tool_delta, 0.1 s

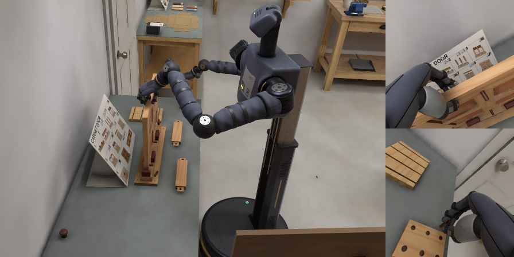R -12 1171 2128, -12 99 1, -98 -12 17, 0, tips 16 40 124, 23 54 125, 6 55 125, -10 42 56, -22 42 51. L -159 908 1532, 0 99 17, 100 0 -2, 18, tips 15 -30 124, 24 -62 126, 6 -63 126, -10 -43 56, -22 -41 51. Base. Camera 1268, 3 56 82, 100 -5 0

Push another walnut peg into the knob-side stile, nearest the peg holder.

R543503472480502499500t500510497i499494498m500494497r500502499l500500499 L500500500500500500485t501489497i499508498m500503499r500501500l500500500 B500500500
